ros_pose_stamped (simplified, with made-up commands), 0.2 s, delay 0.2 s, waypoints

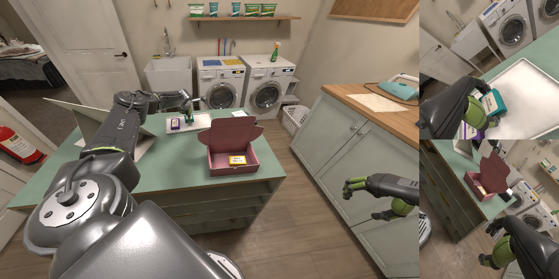R 466 -195 1017, -1 -1 -100, 38 93 -2, 49, tips 15 15 125, 24 79 125, 6 79 125, -10 40 66, -22 39 59. L 593 599 897, 1 0 -100, -64 -76 0, 50, tips 15 -13 124, 24 -77 125, 7 -78 125, -10 -42 56, -22 -41 51. Base. Head 37 44. Camera 89 51 1418, 57 43 -70, 60 -80 0
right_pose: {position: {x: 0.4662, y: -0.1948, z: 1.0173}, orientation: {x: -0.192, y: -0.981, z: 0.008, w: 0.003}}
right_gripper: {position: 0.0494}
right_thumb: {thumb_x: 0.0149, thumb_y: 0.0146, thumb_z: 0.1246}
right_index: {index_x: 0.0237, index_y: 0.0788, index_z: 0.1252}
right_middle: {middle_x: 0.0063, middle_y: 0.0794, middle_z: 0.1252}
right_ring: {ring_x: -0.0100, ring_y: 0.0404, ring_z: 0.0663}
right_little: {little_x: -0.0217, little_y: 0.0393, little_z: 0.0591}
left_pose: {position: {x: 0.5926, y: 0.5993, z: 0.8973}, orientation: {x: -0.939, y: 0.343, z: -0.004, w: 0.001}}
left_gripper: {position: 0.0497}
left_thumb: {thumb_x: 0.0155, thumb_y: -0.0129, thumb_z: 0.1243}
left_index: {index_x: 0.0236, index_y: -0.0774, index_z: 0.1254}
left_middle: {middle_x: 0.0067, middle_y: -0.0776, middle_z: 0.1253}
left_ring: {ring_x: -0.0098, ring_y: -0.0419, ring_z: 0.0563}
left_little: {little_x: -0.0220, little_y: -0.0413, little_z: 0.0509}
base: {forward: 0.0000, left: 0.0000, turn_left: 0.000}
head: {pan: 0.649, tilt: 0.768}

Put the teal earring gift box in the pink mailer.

right_pose: {position: {x: 0.4659, y: -0.1951, z: 1.0174}, orientation: {x: -0.200, y: -0.980, z: 0.006, w: 0.001}}
right_gripper: {position: 0.0496}
right_thumb: {thumb_x: 0.0152, thumb_y: 0.0152, thumb_z: 0.1247}
right_index: {index_x: 0.0238, index_y: 0.0782, index_z: 0.1253}
right_middle: {middle_x: 0.0063, middle_y: 0.0790, middle_z: 0.1253}
right_ring: {ring_x: -0.0100, ring_y: 0.0404, ring_z: 0.0664}
right_little: {little_x: -0.0214, little_y: 0.0393, little_z: 0.0587}
left_pose: {position: {x: 0.5922, y: 0.5995, z: 0.9292}, orientation: {x: -0.939, y: 0.343, z: -0.003, w: 0.001}}
left_gripper: {position: 0.0348}
left_thumb: {thumb_x: 0.0161, thumb_y: -0.0270, thumb_z: 0.1225}
left_index: {index_x: 0.0233, index_y: -0.0691, index_z: 0.1244}
left_middle: {middle_x: 0.0064, middle_y: -0.0705, middle_z: 0.1239}
left_ring: {ring_x: -0.0099, ring_y: -0.0421, ring_z: 0.0562}
left_little: {little_x: -0.0218, little_y: -0.0418, little_z: 0.0509}
base: {forward: -0.0001, left: 0.0008, turn_left: -0.001}
